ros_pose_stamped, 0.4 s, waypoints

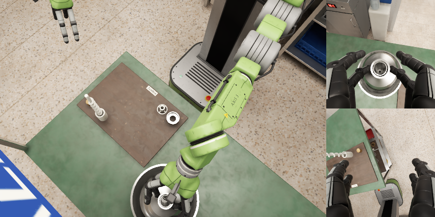R 630 -350 254, 34 14 -93, -33 -91 -26, 126, tips 18 -74 147, 18 74 147, -18 74 147, -18 -74 147. L 840 322 323, 66 11 -74, 16 -99 0, 63, tips 19 39 147, 18 -39 147, -18 -27 146, -18 27 146. Base. Camera 816 293 1033, -23 -20 -95, -67 74 1
right_pose: {position: {x: 0.6297, y: -0.3497, z: 0.2543}, orientation: {x: -0.965, y: 0.185, z: -0.154, w: 0.104}}
right_gripper: {position: 0.1261}
right_thumb: {thumb_x: 0.0184, thumb_y: -0.0739, thumb_z: 0.1467}
right_index: {index_x: 0.0184, index_y: 0.0737, index_z: 0.1467}
right_middle: {middle_x: -0.0184, middle_y: 0.0737, middle_z: 0.1467}
right_ring: {ring_x: -0.0184, ring_y: -0.0737, ring_z: 0.1467}
left_pose: {position: {x: 0.8400, y: 0.3218, z: 0.3226}, orientation: {x: -0.931, y: -0.077, z: -0.356, w: 0.030}}
left_gripper: {position: 0.0626}
left_thumb: {thumb_x: 0.0185, thumb_y: 0.0393, thumb_z: 0.1465}
left_index: {index_x: 0.0184, index_y: -0.0393, index_z: 0.1466}
left_middle: {middle_x: -0.0184, middle_y: -0.0272, middle_z: 0.1461}
left_ring: {ring_x: -0.0184, ring_y: 0.0267, ring_z: 0.1459}
base: {forward: 0.0000, left: 0.0000, turn_left: 0.000}

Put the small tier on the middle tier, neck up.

right_pose: {position: {x: 0.6297, y: -0.3499, z: 0.2542}, orientation: {x: -0.965, y: 0.185, z: -0.154, w: 0.104}}
right_index: {index_x: 0.0184, index_y: 0.0736, index_z: 0.1467}
right_middle: {middle_x: -0.0184, middle_y: 0.0736, middle_z: 0.1467}
left_pose: {position: {x: 0.8392, y: 0.3219, z: 0.2911}, orientation: {x: -0.931, y: -0.077, z: -0.356, w: 0.030}}
left_index: {index_x: 0.0184, index_y: -0.0400, index_z: 0.1468}
left_middle: {middle_x: -0.0184, middle_y: -0.0133, middle_z: 0.1422}
left_ring: {ring_x: -0.0184, ring_y: 0.0132, ring_z: 0.1421}
base: {forward: 0.0001, left: 0.0000, turn_left: 0.000}
